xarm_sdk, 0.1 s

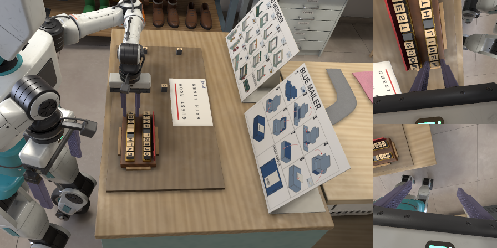R 328 -212 1177, 0 0 -100, 0 -100 0, 128. L 329 214 944, 0 -2 -100, -94 -33 0, 31. Base. Camera 639 -565 1893, -9 64 -76, 96 25 10
right.set_servo_cartesian([328.5, -212.0, 1177.3, -179.9, -0.1, 0.0])
right.set_gripper_position(850)
left.set_servo_cartesian([329.4, 213.9, 943.5, 179.8, -0.9, -70.8])
left.set_gripper_position(207)
base.move(0.0, 0.0, 0.0)

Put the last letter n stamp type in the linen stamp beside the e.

right.set_servo_cartesian([328.5, -212.2, 1177.3, -179.9, -0.1, 0.0])
left.set_servo_cartesian([329.5, 214.0, 943.7, 179.8, -0.9, -70.7])
left.set_gripper_position(240)
base.move(-0.1, -0.1, 0.0)
